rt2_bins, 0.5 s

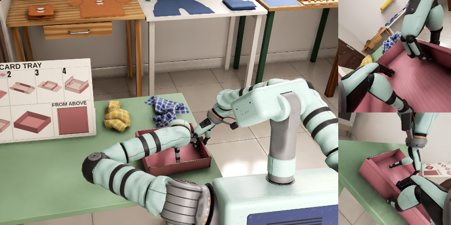R 573 71 21, 1 0 -100, -12 99 0, 3, tips 15 33 103, 20 48 104, 5 49 103. L 551 178 14, 3 -7 -100, -98 -20 -2, 81, tips 13 11 103, 18 -88 105, 3 -90 105. Base. Camera -542 397 972, 81 -15 -57, -16 -99 3

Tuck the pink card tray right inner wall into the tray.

0 128 129 122 128 128 128 254 128 128 128 128 128 128 127 129 128 128 128 128 128 128 128 28 128 128 128 128 128 128 128 128 128 128 128 128
